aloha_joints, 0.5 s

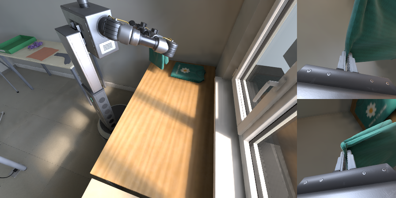R joints 61 40 -83 129 -3 -100 3, 572 -211 412, 89 -19 -42, -41 9 -91, 8. L joints 56 8 -87 105 56 -82 -65, 612 -32 411, 88 -20 -42, -41 9 -91, 7. Torso joints 915. Base. Camera -374 -1013 963, 45 49 -75, 70 -71 -3
[0.984, 0.139, -1.517, 1.834, 0.972, -1.424, -1.142, 0.06, 1.060, 0.696, -1.449, 2.254, -0.047, -1.747, 0.046, 0.07, 0.915, 0.000, 0.000, 0.000]

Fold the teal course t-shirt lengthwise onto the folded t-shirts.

[1.000, 0.141, -1.540, 1.838, 0.989, -1.432, -1.134, 0.05, 1.063, 0.697, -1.452, 2.260, -0.051, -1.752, 0.053, 0.07, 0.915, 0.128, -0.019, -0.306]
